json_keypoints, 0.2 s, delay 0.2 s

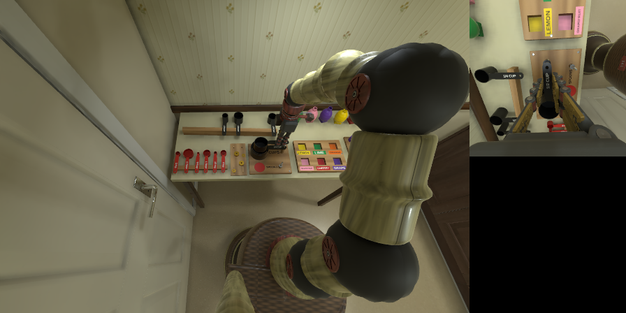R 525 36 129, -1 0 -100, -99 -11 1, 20. Camera 40 198 866, 46 4 -89, 10 -100 0
{"arm": {"points": [526.3, 36.6, 249.1, 544.7, 38.4, 128.9, 505.3, 34.2, 129.3]}}

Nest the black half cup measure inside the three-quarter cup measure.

{"arm": {"points": [526.0, 37.0, 217.0, 540.8, 38.5, 96.8, 508.7, 35.1, 97.1]}}
